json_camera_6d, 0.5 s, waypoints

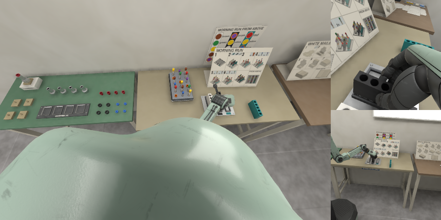R 413 -74 902, -2 2 100, 100 -8 3, 19, tips 19 35 148, 31 73 149, 8 73 150, -14 51 68. Base. Camera 853, 0 -43 -90
{"arm": {"position": [0.413, -0.074, 0.902], "rotation": [-0.079, -0.997, 0.014, 0.997, -0.078, 0.025], "gripper": 0.019, "thumb": [0.019, 0.035, 0.148], "index": [0.031, 0.073, 0.149], "middle": [0.008, 0.073, 0.150], "ring": [-0.014, 0.051, 0.068]}, "base": [0.000, 0.000, 0.000]}

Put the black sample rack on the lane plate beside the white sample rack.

{"arm": {"position": [0.414, -0.066, 0.909], "rotation": [-0.081, -0.993, 0.084, 0.997, -0.079, 0.022], "gripper": 0.004, "thumb": [0.021, 0.058, 0.141], "index": [0.029, 0.063, 0.146], "middle": [0.008, 0.061, 0.145], "ring": [-0.014, 0.051, 0.068]}, "base": [0.000, 0.000, 0.000]}
